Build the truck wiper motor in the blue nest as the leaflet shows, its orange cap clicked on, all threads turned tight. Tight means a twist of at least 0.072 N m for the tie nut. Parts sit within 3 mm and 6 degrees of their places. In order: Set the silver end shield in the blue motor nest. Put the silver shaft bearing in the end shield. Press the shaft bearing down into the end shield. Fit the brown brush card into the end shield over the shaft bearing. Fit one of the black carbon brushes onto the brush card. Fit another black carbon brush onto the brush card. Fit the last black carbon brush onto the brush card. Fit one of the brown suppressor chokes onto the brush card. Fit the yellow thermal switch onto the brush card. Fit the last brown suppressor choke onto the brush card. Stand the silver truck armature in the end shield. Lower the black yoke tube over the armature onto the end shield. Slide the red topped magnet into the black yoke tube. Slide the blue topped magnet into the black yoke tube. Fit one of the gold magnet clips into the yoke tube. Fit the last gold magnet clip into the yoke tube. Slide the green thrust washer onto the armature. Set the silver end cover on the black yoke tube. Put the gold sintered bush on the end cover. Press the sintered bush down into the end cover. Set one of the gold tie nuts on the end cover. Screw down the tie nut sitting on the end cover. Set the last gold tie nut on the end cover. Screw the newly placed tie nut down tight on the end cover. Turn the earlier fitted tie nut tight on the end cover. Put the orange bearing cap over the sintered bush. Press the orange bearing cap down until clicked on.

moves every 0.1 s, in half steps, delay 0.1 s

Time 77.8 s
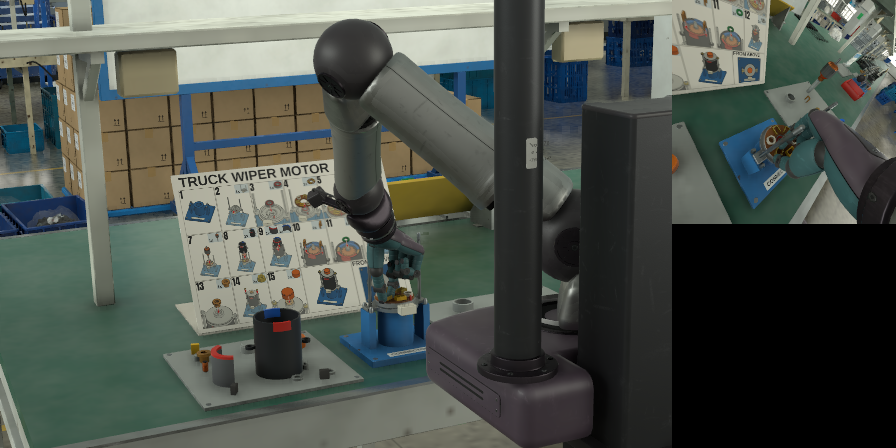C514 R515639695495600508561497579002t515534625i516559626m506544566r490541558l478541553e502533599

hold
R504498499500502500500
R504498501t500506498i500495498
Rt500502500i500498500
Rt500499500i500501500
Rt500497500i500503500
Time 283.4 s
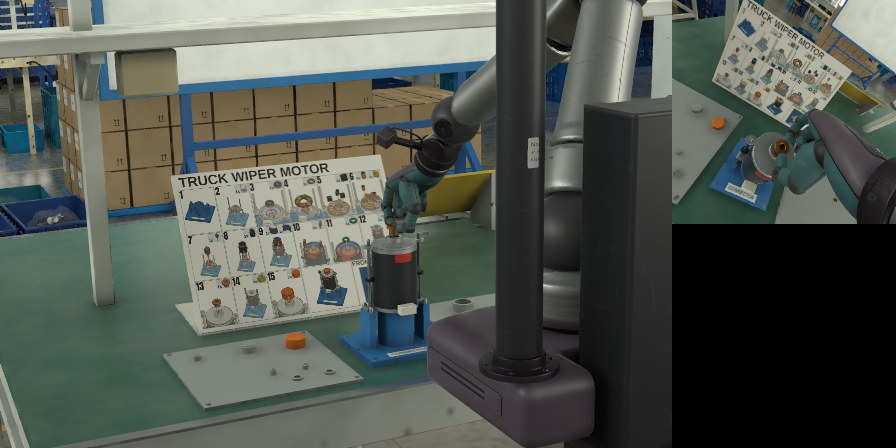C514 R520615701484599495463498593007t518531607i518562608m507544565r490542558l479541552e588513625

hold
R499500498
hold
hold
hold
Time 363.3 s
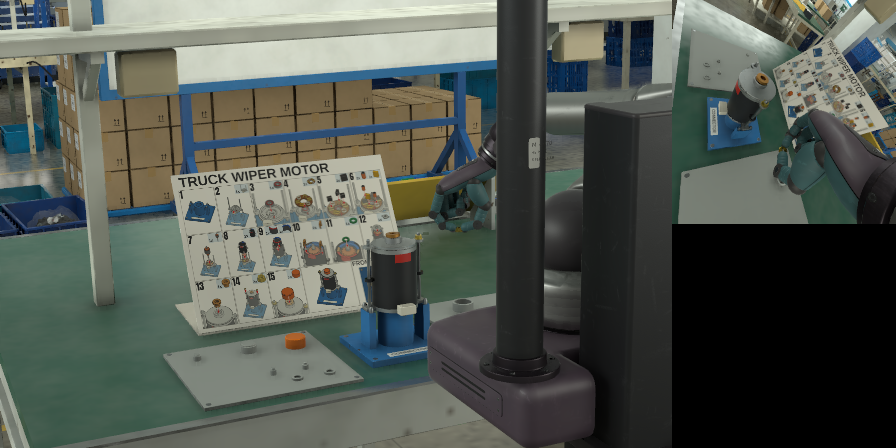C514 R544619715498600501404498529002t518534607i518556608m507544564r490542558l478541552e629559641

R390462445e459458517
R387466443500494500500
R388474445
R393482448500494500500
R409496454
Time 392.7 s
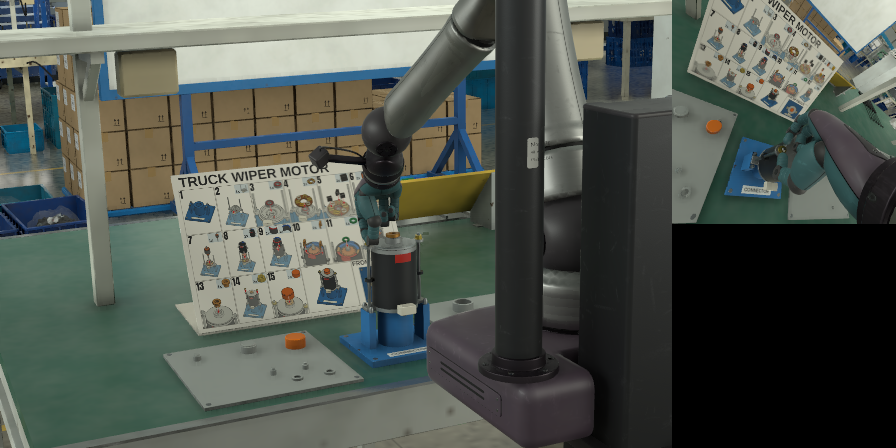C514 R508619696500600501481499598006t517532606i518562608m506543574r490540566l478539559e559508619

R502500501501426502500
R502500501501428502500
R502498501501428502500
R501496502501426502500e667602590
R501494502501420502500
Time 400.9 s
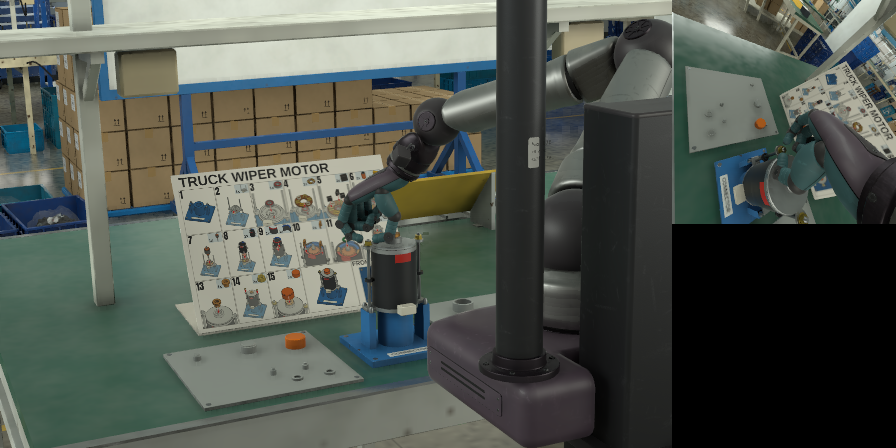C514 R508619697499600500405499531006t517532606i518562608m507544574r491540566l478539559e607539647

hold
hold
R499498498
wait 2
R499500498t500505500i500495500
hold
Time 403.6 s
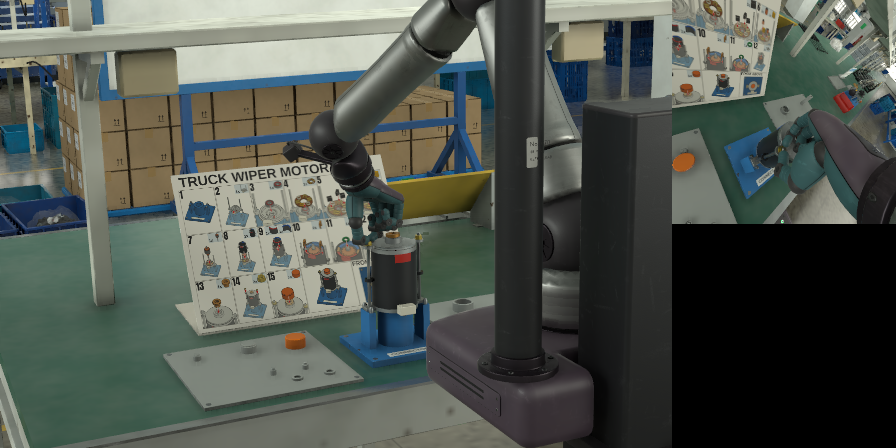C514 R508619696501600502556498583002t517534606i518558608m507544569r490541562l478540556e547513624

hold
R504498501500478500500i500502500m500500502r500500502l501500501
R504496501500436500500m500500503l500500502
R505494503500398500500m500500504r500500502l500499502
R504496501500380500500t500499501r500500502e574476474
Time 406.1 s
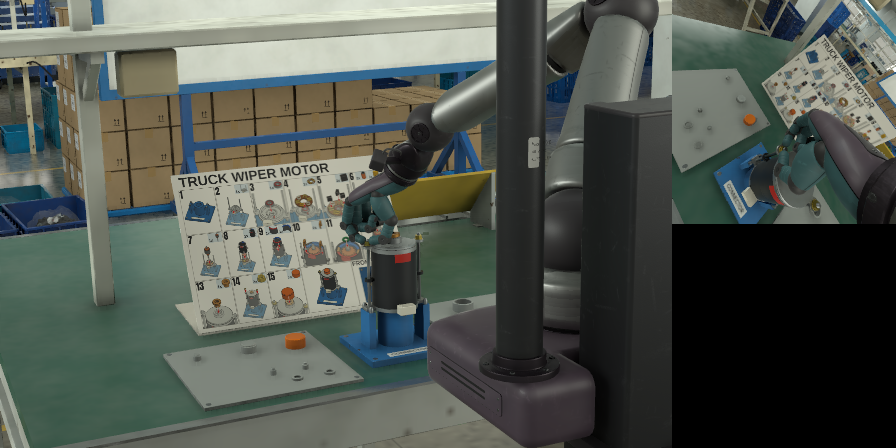C514 R508620696499600500426499568000t517535605i519557607m506544572r490540564l479539558e594523638

R505498497502576501500i500494498m500500498
R505498497502582501500t502506498r500500499l500501499e378462438
R507498496502592499500t502507497i501493497
R505498497502602499500i501492497m500500499r500500499l500500499
R505498497502606499500
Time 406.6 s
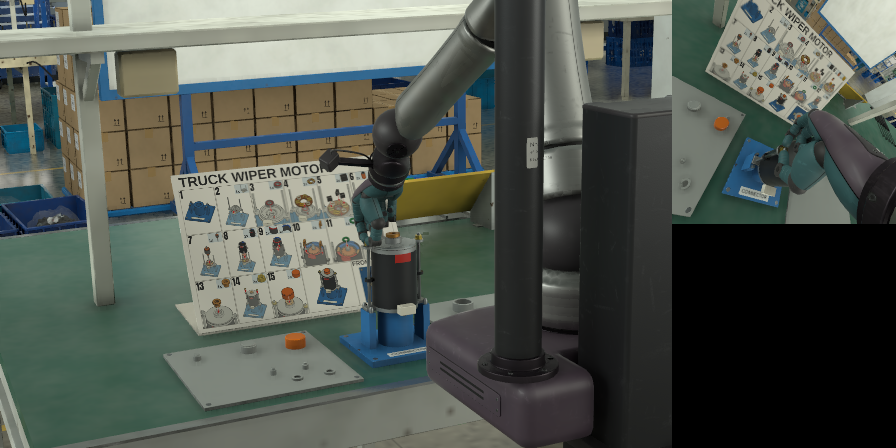C514 R508620696500600501482499598000t517536605i519557607m506544570r490541562l478540556e564509622

R505498495502606499500t502508496i502491496m500500499r500500499
R502498493502606499500t501509495l501500499
R502498493502582499500t500504498i500496498
R501498496499546498500t499500500i499500500l500500501
R501496498500490500500t500497500i499502500m500500501r500500501l499500501
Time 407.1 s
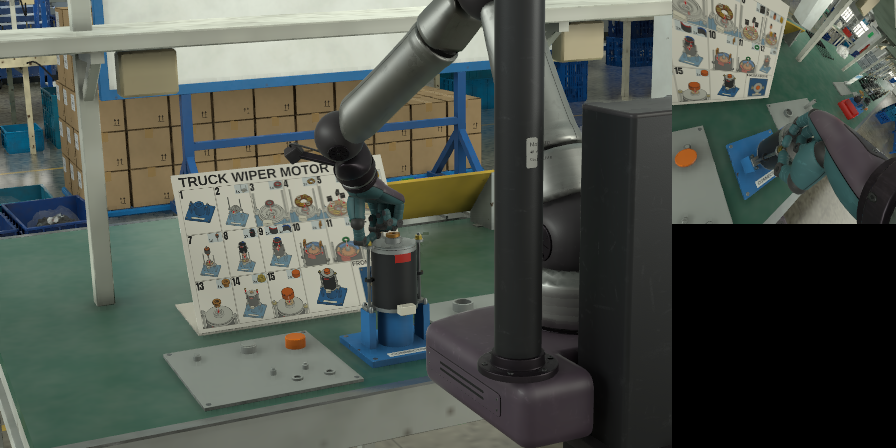C514 R508619696501600502553498585000t518535606i519556608m506544569r490541561l479540555e549512624

R502494499500436500500t500495500i500504499
R504494499500396500500t500496500
R504496501500380500500t500499500i500503500l501500500
R502498499500386500500m500500502r500500502l501500501
R500498500501402502500m500500503l501500502
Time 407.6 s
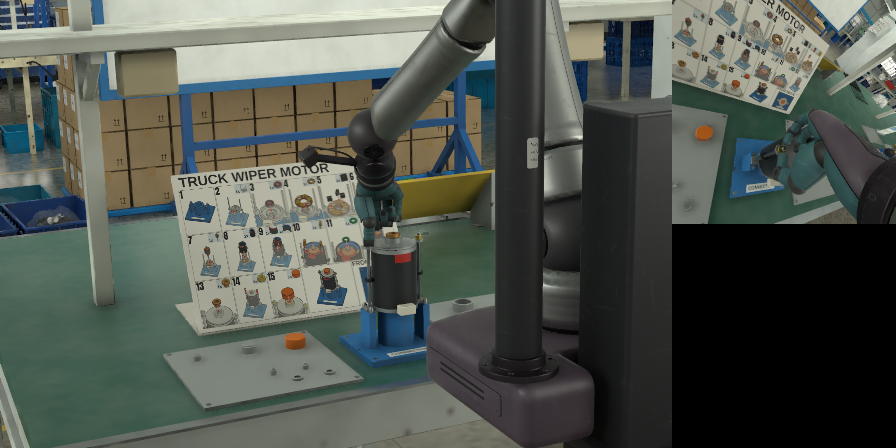C514 R508619696501600501498499600006t517532606i518561607m506544570r490541562l478540556e556509620

R500498500501416502500t500500501m500500504r500500502
R501498502501424502500r500500502l500500502
R502498501501426502500e639548570
R501496502501426502500
R503496503501426502500r500500501
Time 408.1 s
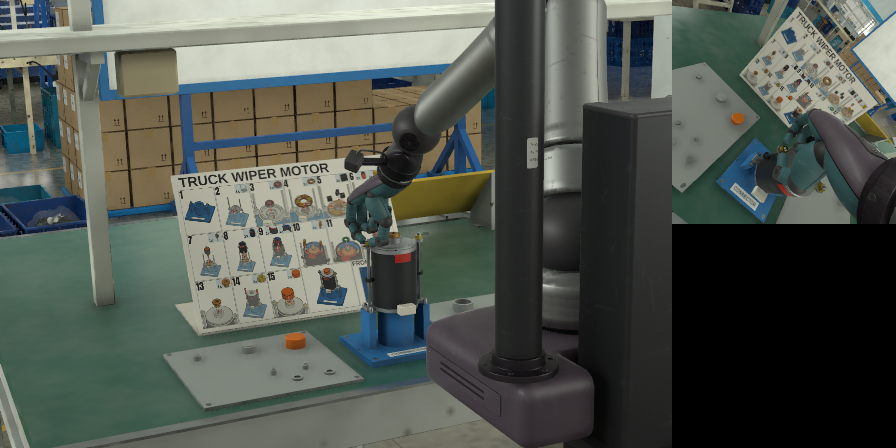C514 R508620696500600501439500579006t517532607i518562608m506544574r490541565l478540559e575512627

R501494504501420504500
R501496502501412504500
R500496500501416504500e607666581
R500498500501442502500
R499498498500470500500
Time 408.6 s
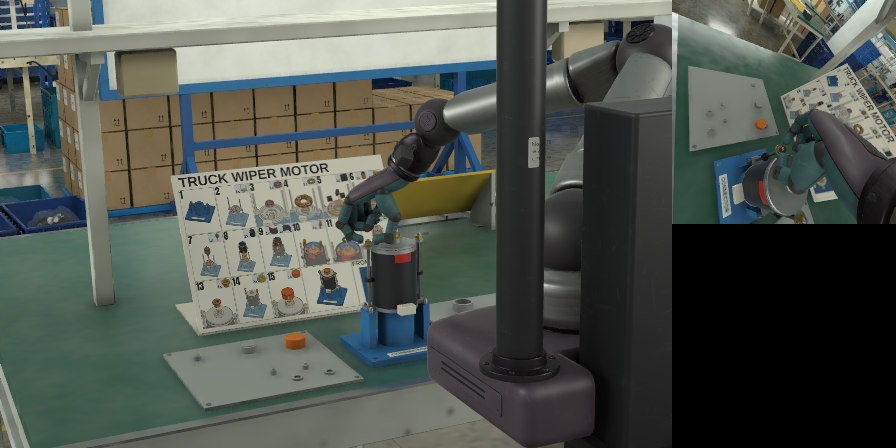C514 R508619697498600501404498529006t517532607i518562608m506544574r490540566l478540559e608541647

hold
hold
hold
R499500498t500502500i500498501
R499502498t500505500i500495501
Ri500495500
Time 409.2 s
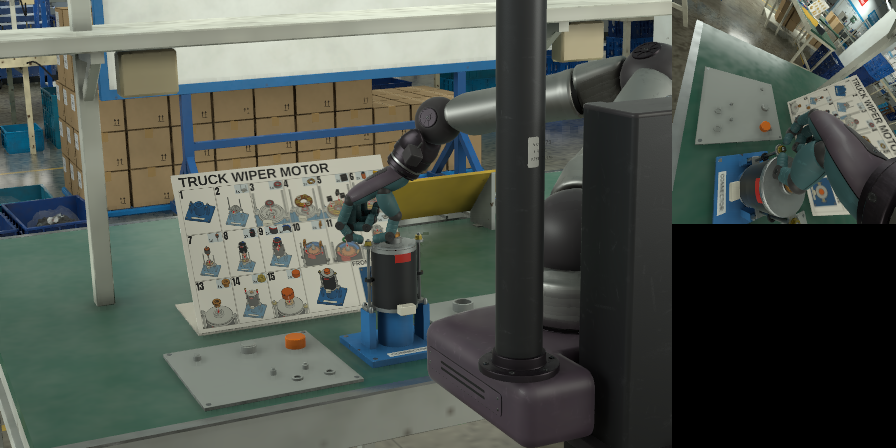C514 R508619697498600500402498521004t517533607i518561608m506544574r490540566l478540559e611548651

R501502498500506500500
R501502498500534500500t500498499
R503502497500566500500t501508494i502489493m500500499r500500498l501500499
R503502495500586500500t503519487i505480486m500500497r500500497l501500497
R503502495500590500500t504525483i506476481m500500497r500500497
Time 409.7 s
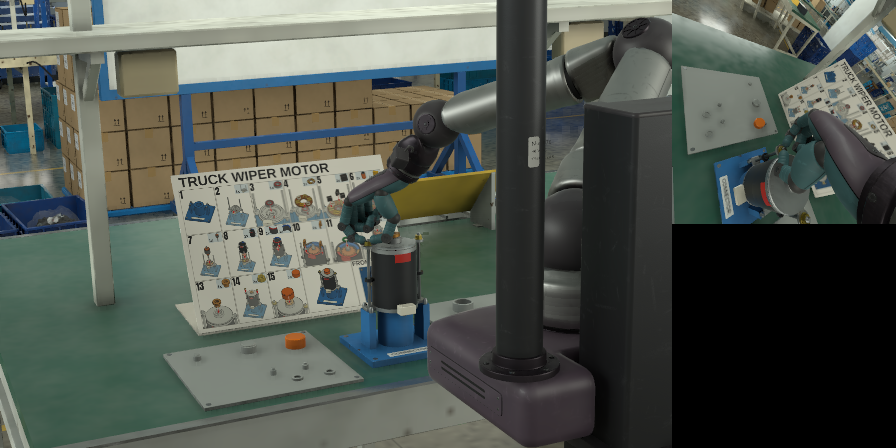C514 R508619697499600500411499545000t517536605i518557607m506544573r490541565l479540559e607539646

R502502493500586500500t504523484i506477482m500500497r500500497l500500498e322362399
R503500495502580499500t503523485i505477483m500500497r500500497l500500498e331402409
R503500495502576499500t503521487i505478485m500500497r500500497l501501498
R503500495502582499500t502519488i505479486m500500497r500500497l501501498e374462439
R503500495502592499500t502518489i504480487m500500497r500500497l500501498
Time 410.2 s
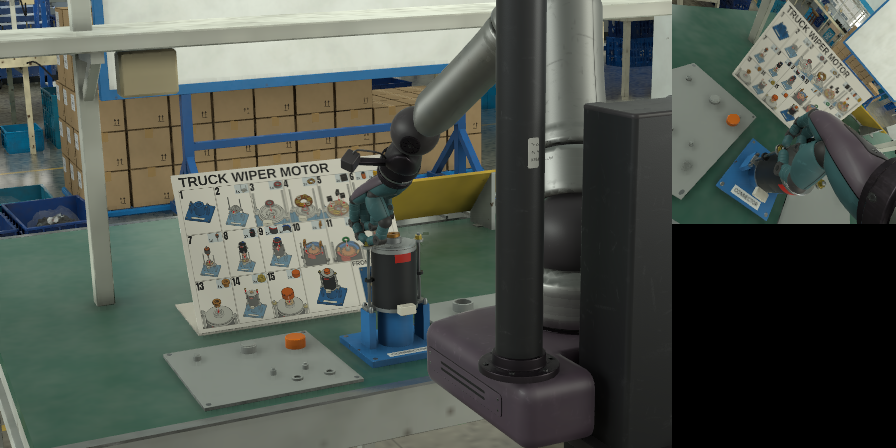C514 R508619696499600501455499589000t518537606i519557608m507544568r490540560l479540555e573511626

R501500496502600499500t502516490i504482488m500500497l500500498
R501500496502604499500t501514492i503484490m500500497r500501498l500500498
R500500494502606499500t501512493i503486491m500501498l500501498
R498500494499606498500t500510494i502488493m500501498
R498500494499582498500t500505498i501494497m500501500l500500501
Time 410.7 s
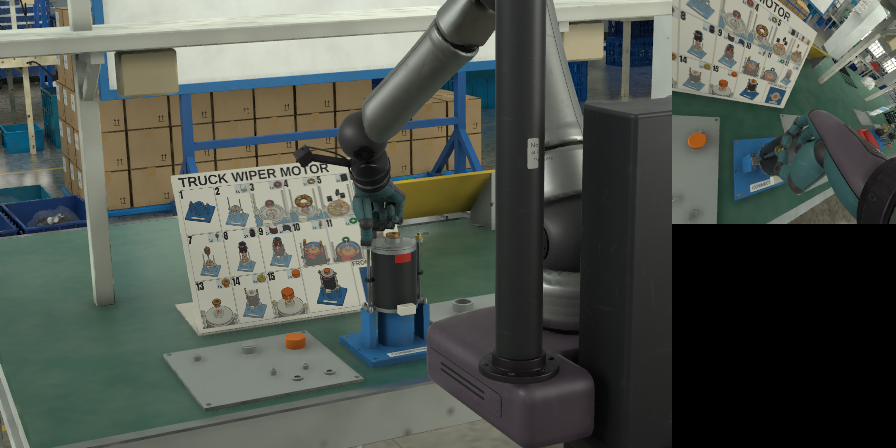C514 R509619696500600502530498595000t518536606i519556608m507544564r491541557l479541551e554510622

R498498494499548498500t500499500i499500500m500499501r500499501l500499501
Rt501498500i499502500
Rt501495501i499504499
R503500497t500497500
Ri500502500
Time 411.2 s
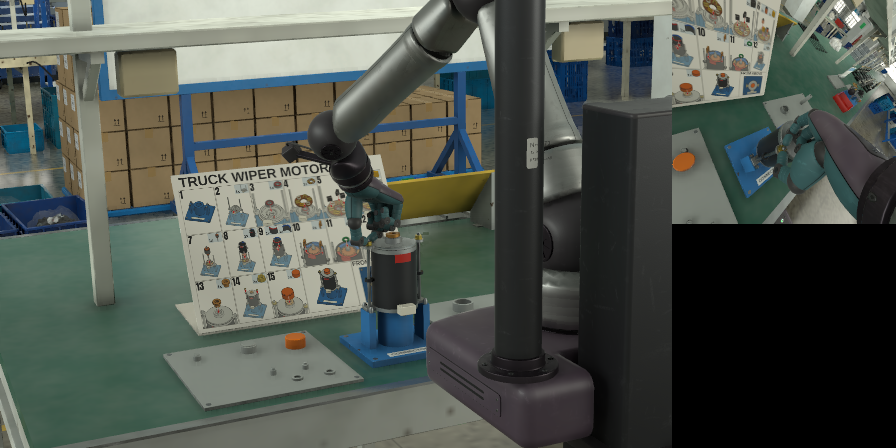C514 R508619695501600501557498582004t518533606i518560608m507544564r491540558l478541552e548513625

Ri500502500m500500503r500500502l501500502
Rm500500506r500500504l500500502
R502498501500472500500m500500506r500499503l500499505
R502496501500430500500m500500506
R504494501500396500500t500499501r500500502l501499504
R504494499501380502500r500500502l500500502
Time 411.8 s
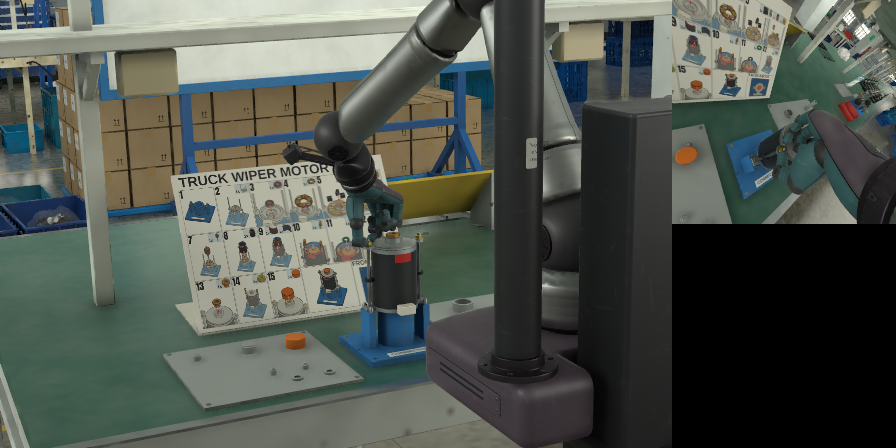C514 R508619696501600501542498591005t518533606i518562608m507543571r491539562l478540557e550512624

R502496499501386502500m500500501
R502498499501404502500r499500502l500500501
R502498499501418502500
R501500502501426502500
R502500501501426502500r500501501e640548572
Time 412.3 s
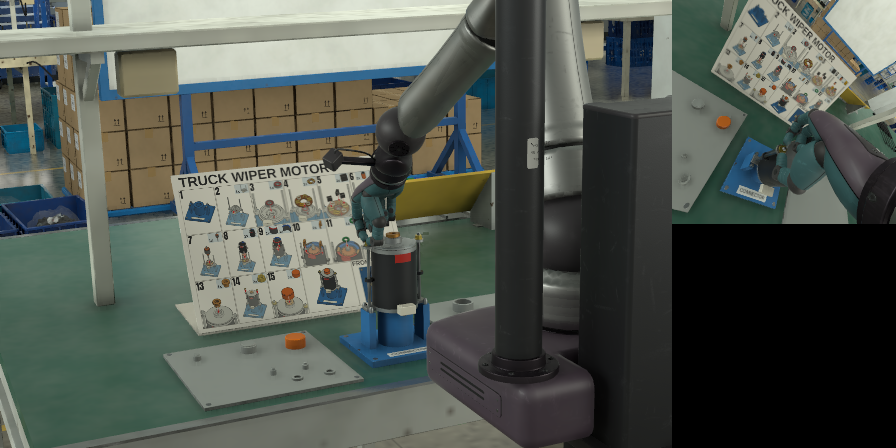C514 R508619696500600501464499593006t518531607i518562608m507543574r490539565l478539559e565508621

R501498502501426502500r500501501
R502494501501426502500
R501494502501420502500
R501496502501412502500
R501496502501414502500t499505500i500495500
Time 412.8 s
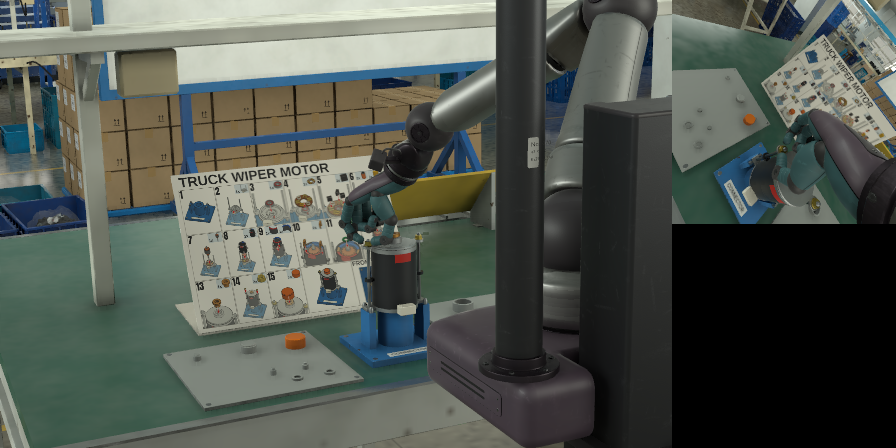C514 R508619696500600501419499558006t518531607i518562608m507543574r490540566l478539560e597526639

R500498500501440502500
R499500498i501495500e522560527
R499502496i500499500e507524511
R501504496500506500500t501497499e499498498
R501504496500538500500t501501498i500496498m500500499r500500499l501500499
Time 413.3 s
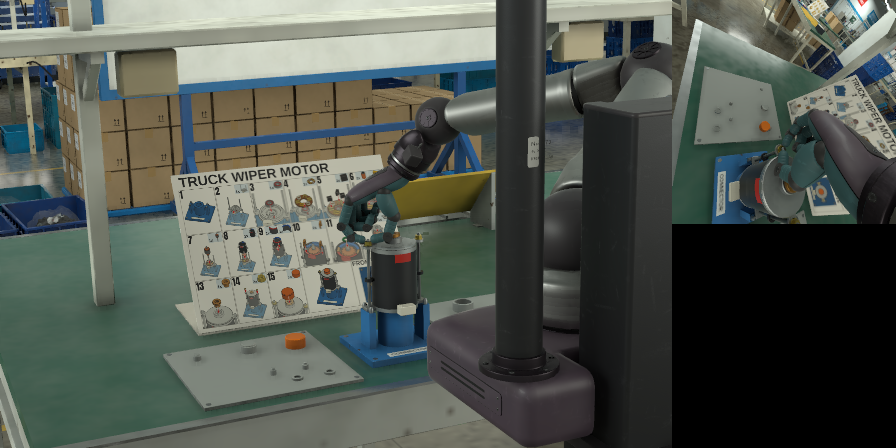C514 R508619697498600501402498522000t517536607i519558608m507543574r490540566l478539560e611548651

R501504496500570500500i501495498
R503502495500586500500t500503498i501495498m500500498r500500498l500500498
R503502495500590500500t501503498i501495498
R505502497500586500500t501504498i501494498m500500498r500501498l500500498
R505498497502580499500e332402408
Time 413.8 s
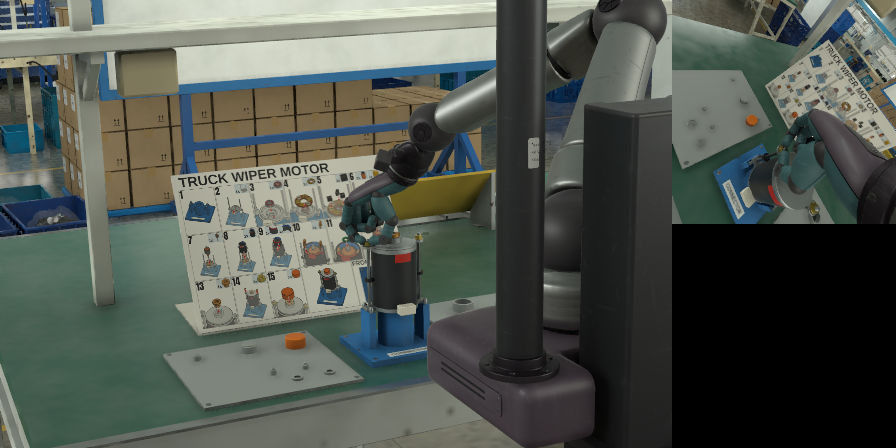C514 R508620696499600501423499563000t517535605i519557607m507543572r490540564l478539558e594523638

R505498497502576499500t502505498i501494498
R507498496502582499500t502506498i501493498m500500499r500500499e379464441
R507498494502594499500t502507497i501493497e395482458
R505498495502602499500i501492497m500500499r500500499l500501499e411496478
R505498495502606499500t502507496i501491496m500500499
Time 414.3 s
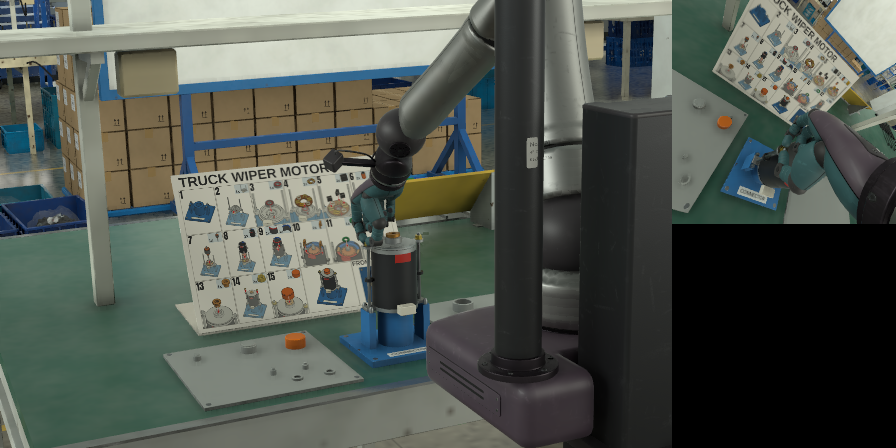C514 R508620696500600501476499597000t517536605i519557607m507543570r490541562l479539556e563509622

R505498495502606499500t502508496i501491495m500500499r500500499
R503498495502604499500m500500499l501500499
R502498493502580499500t500504498i501496498
Rt499500500i500501500m500500501l500500501
R501498496500516500500t499497500i500503500m500500501r500500501
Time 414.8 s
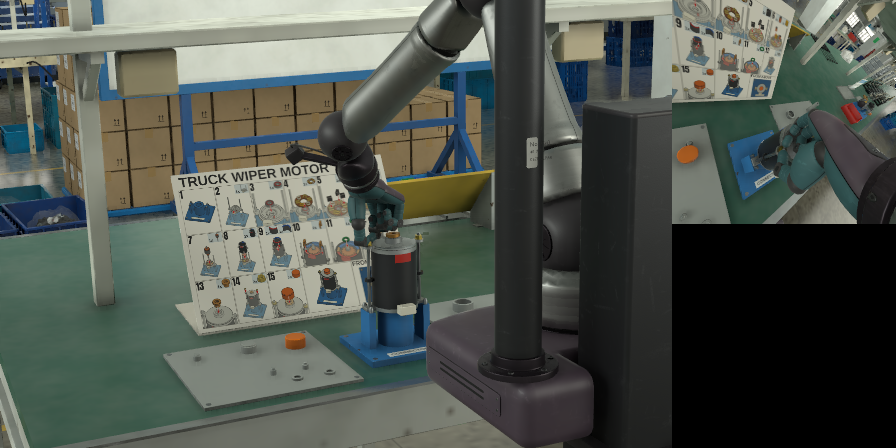C514 R508620696501600501551498586000t518535606i519556608m507543569r490541561l479540555e548512624

Rt500495502i500504500l500500501
Rt500497500
R502498499500498500500i500502500
R502496499500468500500i499502500m500500502r500500502l500500501
R504496501500428500500m500500504l500499502e546478477
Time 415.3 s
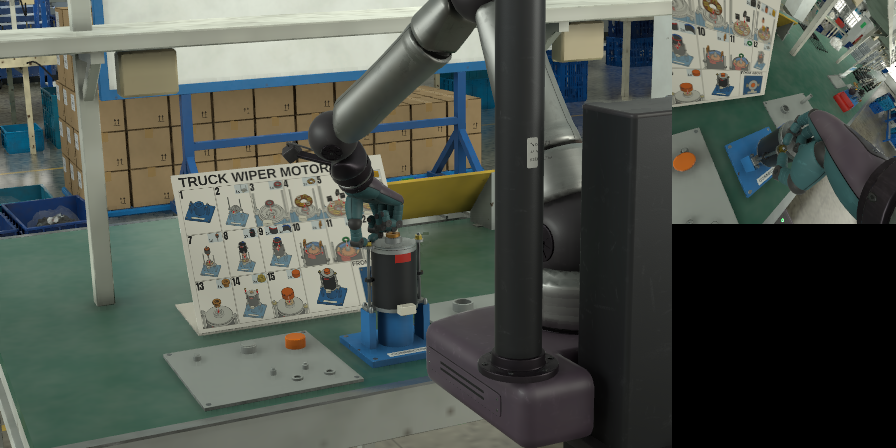C514 R508619695501600501556498583005t517532606i519561608m507543570r490541562l478540556e547513625

R504494501500394500500t500500501r500500502l501499503
R504496501500380500500r500500502
R502496499500388500500m499500501
R502498499501404502500
R502498501501418502500
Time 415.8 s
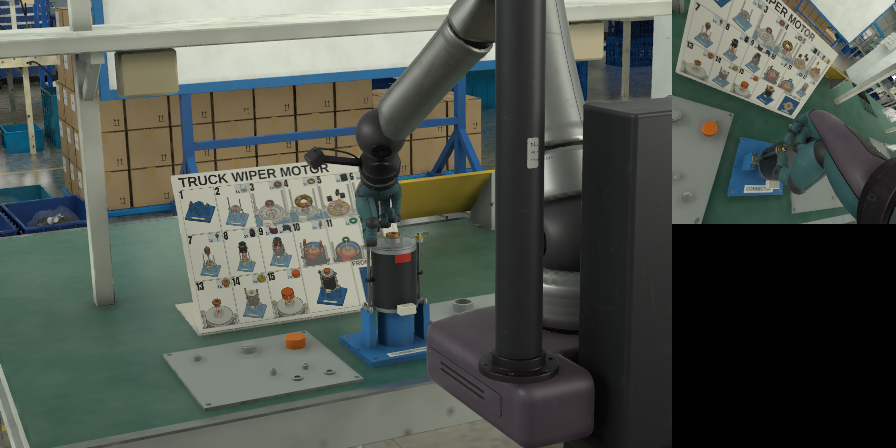C514 R508619696501600501488499599006t517532607i518563608m507543573r490541565l479539559e559508620

R502500501501424502500e612526553
R502498501501426502500r500499501
R502496501501426502500
R501494502501426504500
R501496502501420504500
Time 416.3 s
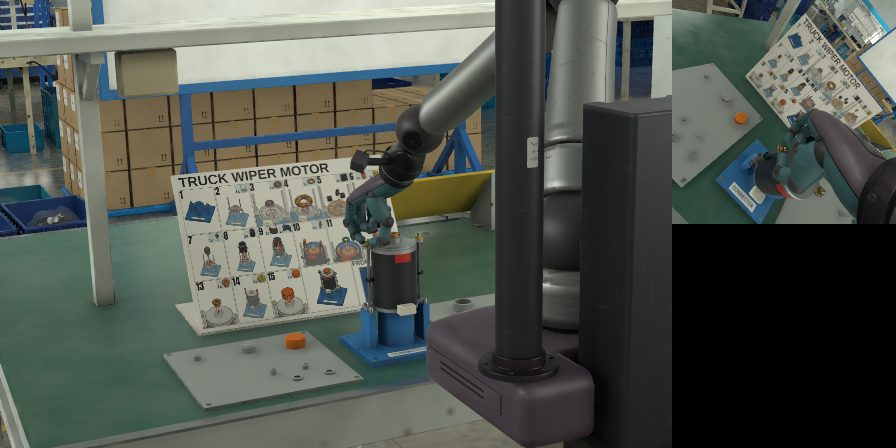C514 R508620696501600501434500575006t518532607i518563608m506543574r490540566l479539559e584515632

R501496502501412502500e643674594
R501496502501418502500
R501496502501444502500
R499498498501472502500
hold
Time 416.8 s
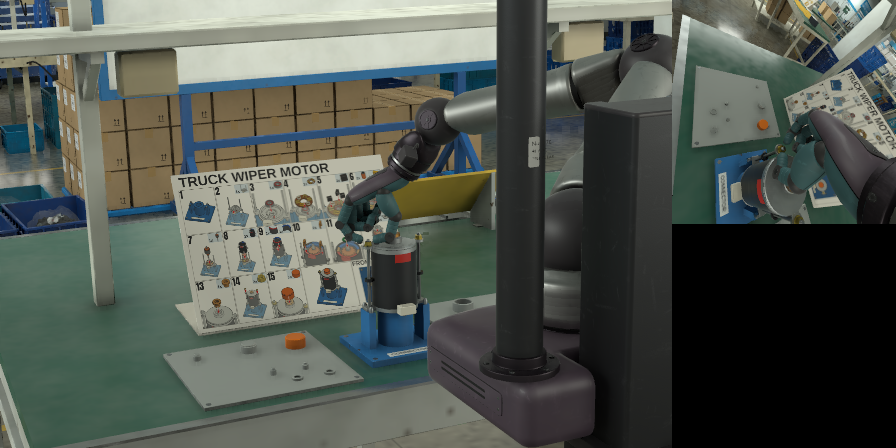C514 R508619697498600501403498525006t518532607i518563608m506543574r490540566l479539559e610546650

hold
hold
R499502498t500503500i500496500
Rt500505500i501495500
R501502498i501495500
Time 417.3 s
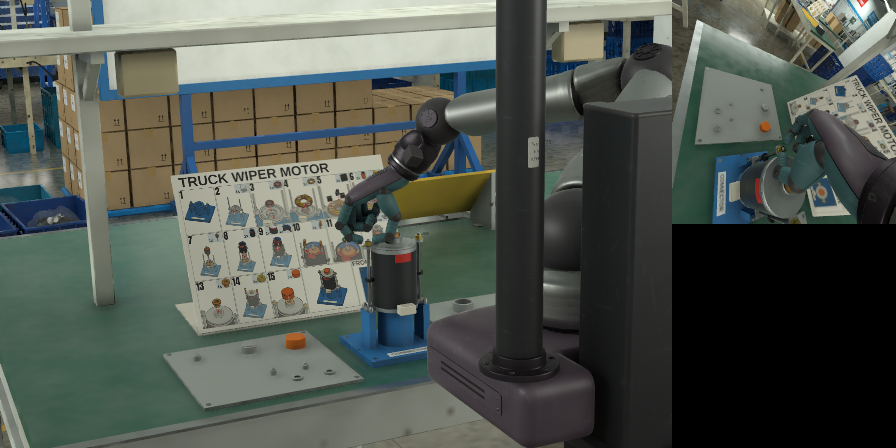C514 R508619697498600500402498521003t518534607i518561608m506543574r490540566l479539559e611548651

R501502498500506500500
R501502498500534500500t500501498i500496498r500500499
R501502496499566498500m500500499r500501498l500500499
R501502496499586498500t501502498i501495498m500500498l500500498
R503502495500590500500t501503498r500501498
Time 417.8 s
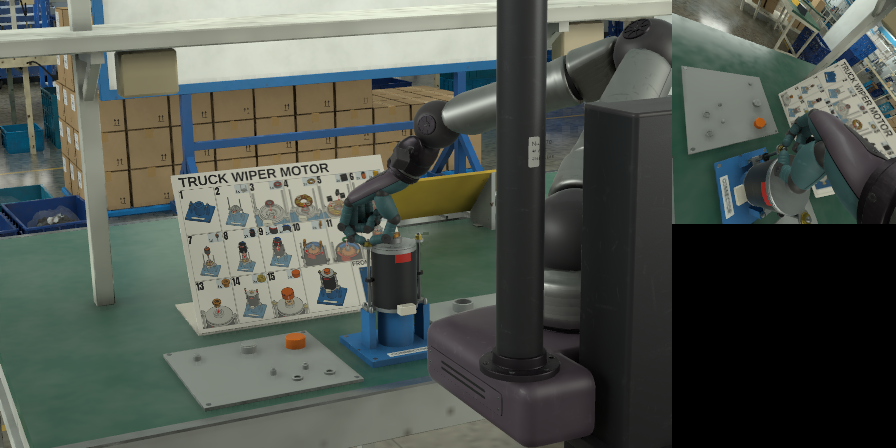C514 R508620696499600500411499545000t517535605i518557607m506543573r490540565l479539559e607539647

R505502495502586499500t501504498i501495498m500500498r500500498e324360398
R505500495502580499500t501505498l500501499e332400406
R505498495502576499500t501506498i500494498m500500498
R505498495500582500500i501493498r500500499l500500499e376462438
R503498495502592499500
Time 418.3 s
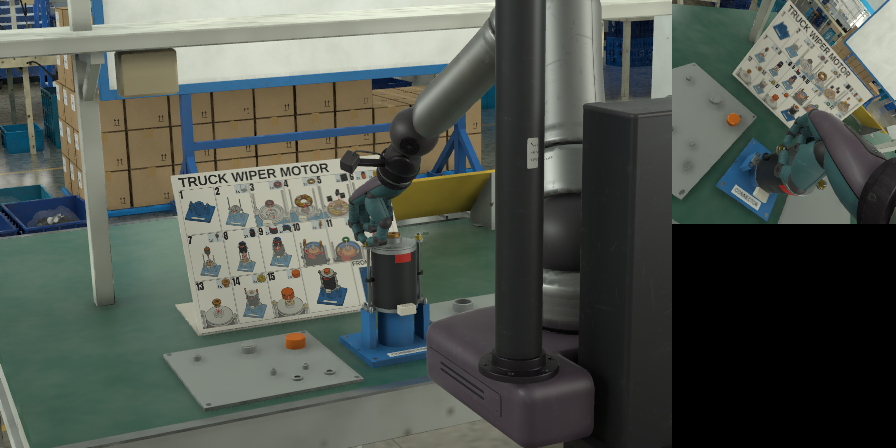C514 R508620696500600501455499589000t517536605i518557607m506543570r490541563l479540557e573511626

R503498495502600499500t502507497i502491496r500500499
R501498496504604499500i502490495m500501499l501500499
R500500494502606499500t501509496i501490494r500501499
R498500494502606499500i501489494
R500498494499584498500t500505498i501495497
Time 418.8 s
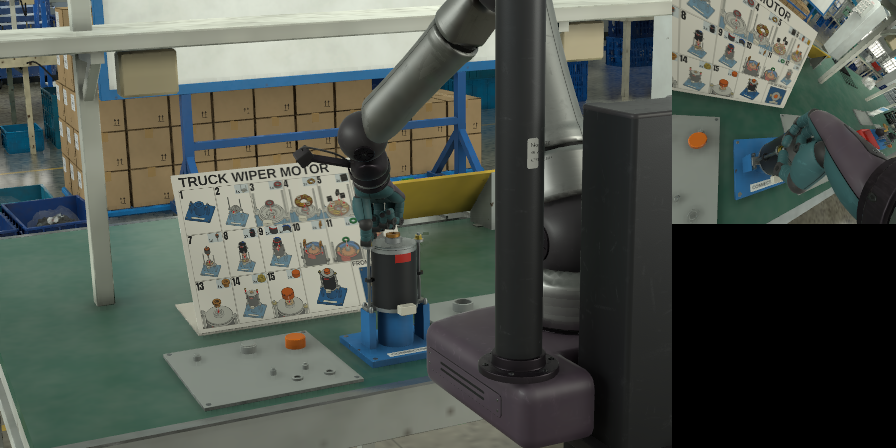C514 R508620696500600502530498595000t518536606i518557608m506544569r491541561l479540556e554510622

R501498496499548498500t501500500i501500500m500499501r500499501l500500501
Rt500497500i501502500
Rt500495500i500504500
Rt500497500
Ri500503499
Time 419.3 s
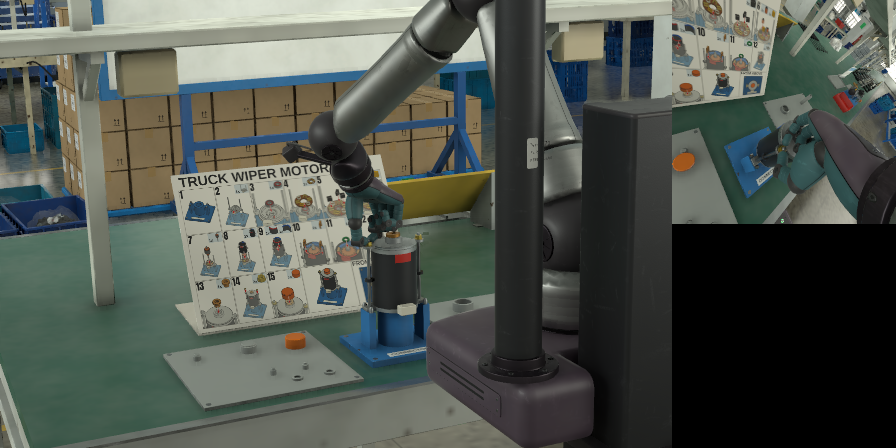C514 R508619695501600502556498583004t518533606i519560608m506543570r491540562l479540556e548513625

Ri500502499m500500502r500500502l500500502
Ri499501500m500500503
R502498499500472500500m500500503r500500502
R502496501500430500500t499499501m500500502r499500502l500500501
R504494501500396500500m500501502
R504494499500380500500l500500501e574474474
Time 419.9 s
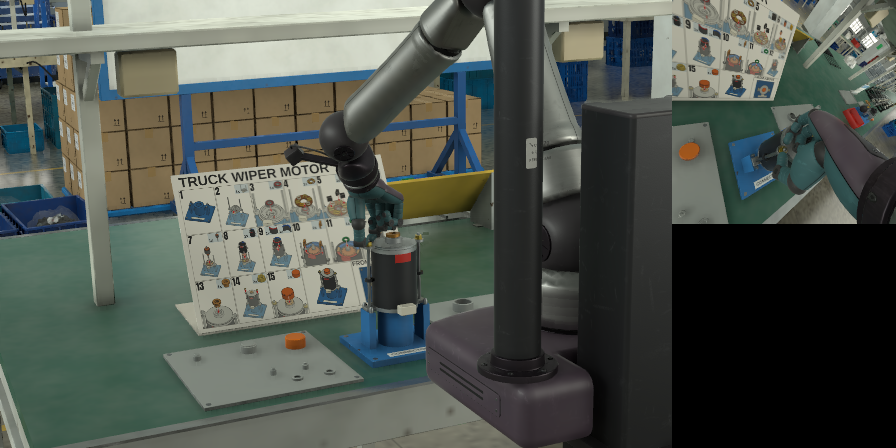C514 R508619696501600501534498594005t518532606i518562608m506543573r490540565l479540559e550512623

R501496498501386502500
R502498499501402502500
R500498500501416502500
R501500502501424502500
R501498502501426502500
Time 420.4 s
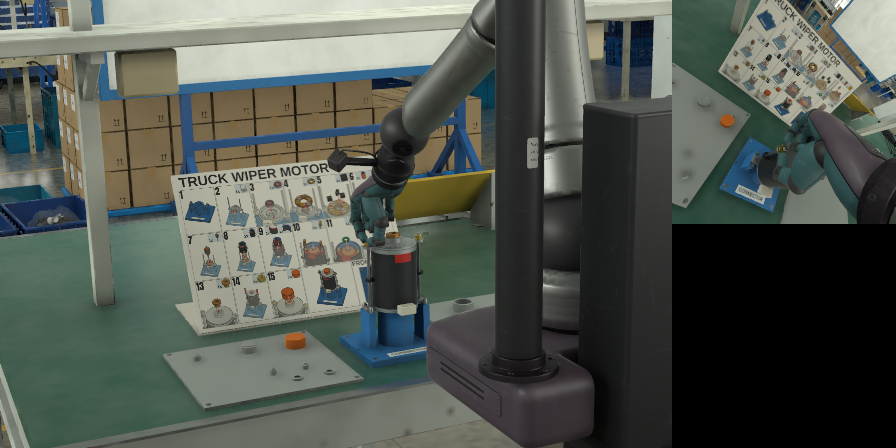C514 R508619696500600501458499591006t517532607i518562608m506544574r490540566l478540559e566509622

R502498501501426502500
R501494502501424502500e674610592
R501494502501420502500
R501494502501412502500
R500498500501416502500t500505500i500495500
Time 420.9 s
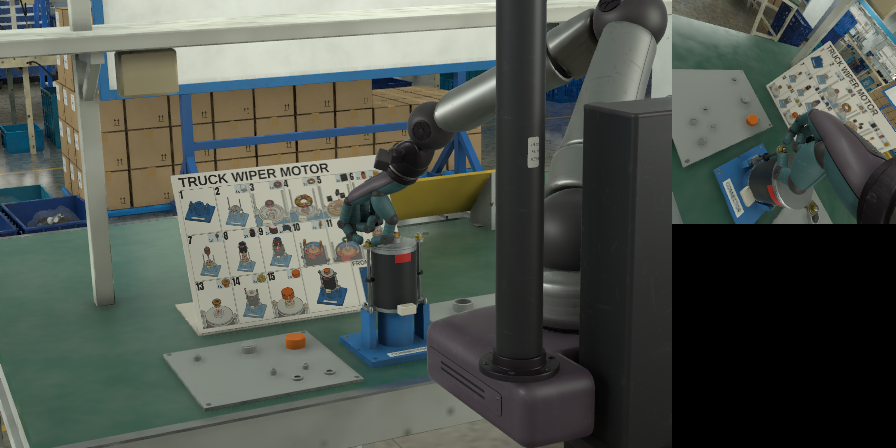C514 R508619696500600501414499551006t517532607i518562608m506544574r490540566l478540559e598527640

R499500498499442502500
R499502498i500495500
hold
R501502496500510500500t501501498i501496497m500500499
R501502498502542499500r500500499l501500499
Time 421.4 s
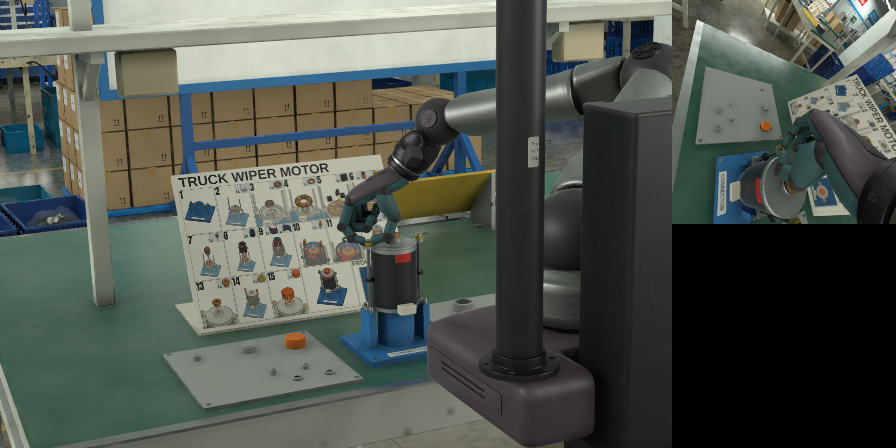C514 R508619696498600500402498522000t517536607i518558609m506544574r490540566l478540559e611548651

R501504496502572499500t501502498i501495498m500500498r500500498e432370440
R503502495502586499500t501503499m500500498l500500498
R502504493500590500500t501504499i501495498m500500498r500501498
R503502495500586500500i501494498m500500498
R503500495500580500500t501505498i501494498r500501498l501500499e332406408
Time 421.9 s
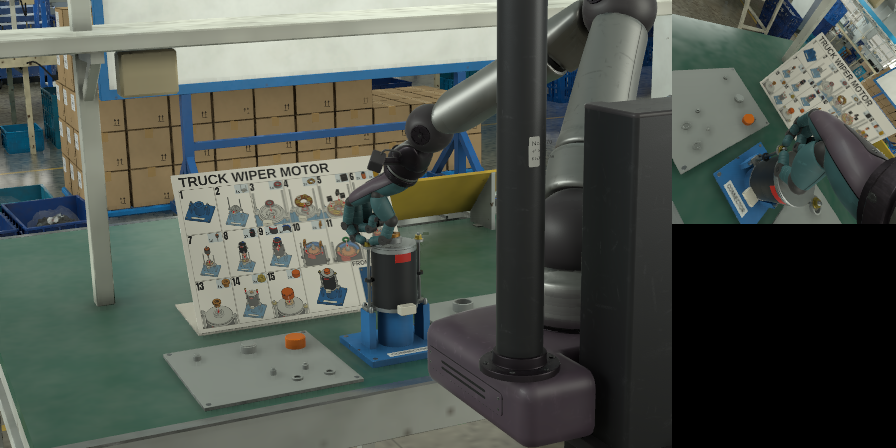C514 R508620696500600501428499570000t517535605i519557607m506544571r490541563l478540557e594523638

R505498495502576501500e359442424
R505498495502582501500t502507497i501493497m500500499
R503498495502594499500
R503498495502602499500t502508497i501491496m500500499r500500499l500500499
R503498495502606499500m500500499
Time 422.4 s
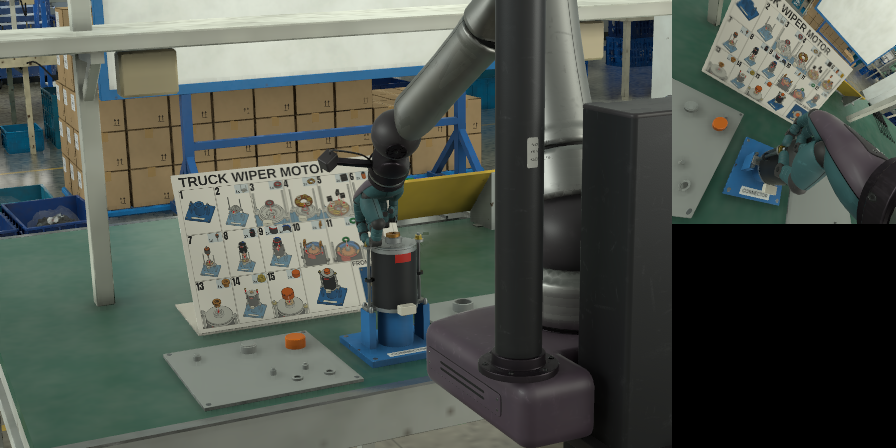C514 R508620696500600501485499599000t517535605i519557607m506544570r490541562l479540556e563509622

R502498493502606499500t502509496i502490495r500500499
R500498494502604499500t502508496i502491495m500500499l500500499
R500498494501576498500t501503498i501496498
R501498496500542500500t500499500i500501500m500500501l500500501
Rt499497501i499503500m500500501r500500501l500500501
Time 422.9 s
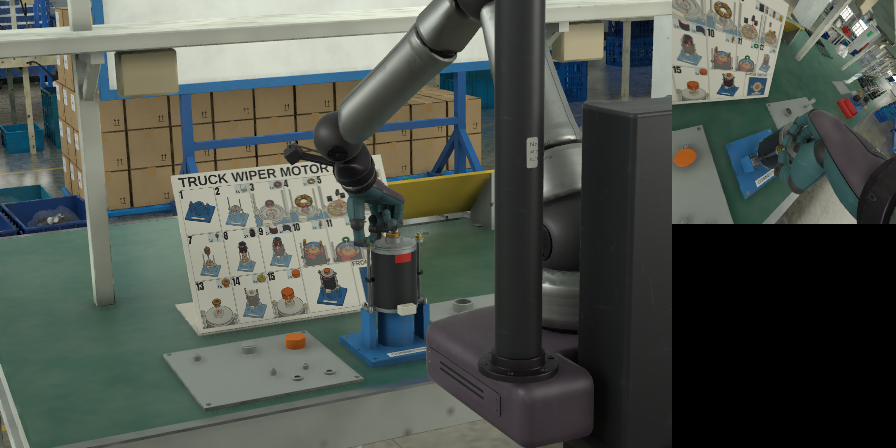C514 R508620696501600501554498584000t517536606i519557608m506544568r490541561l478540555e549512625

R501498498500504500500t499496501i499504500
Rt500498500
R502498499500498500500
R502498501500466500500i500501500m500500502r500500502l501500501
R504496501500424500500t500499500m500499503l501500502
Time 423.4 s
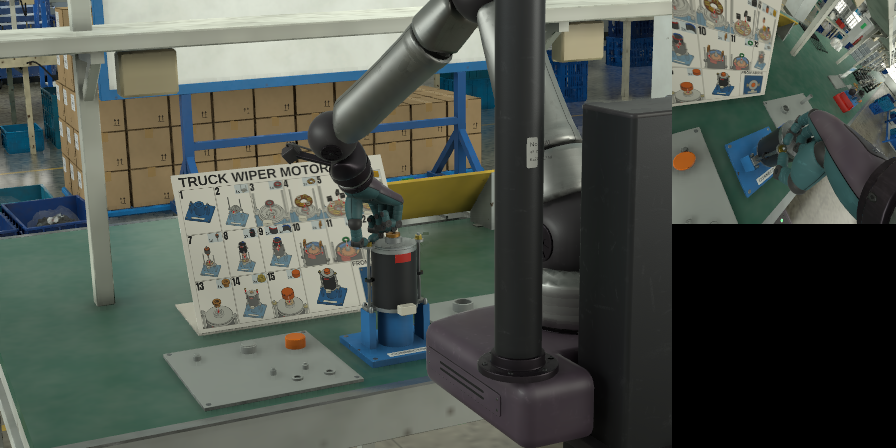C514 R508620695501600501555498583005t517533606i518561608m506544569r490541562l478540556e548513625

R504494501500392500500m500499503r500500502
R504494499501380502500m500500502r500500502l500500502
R502496499501388502500m500500502e572486491
R502498499501406502500
R502498501501418502500r500499501l500499501
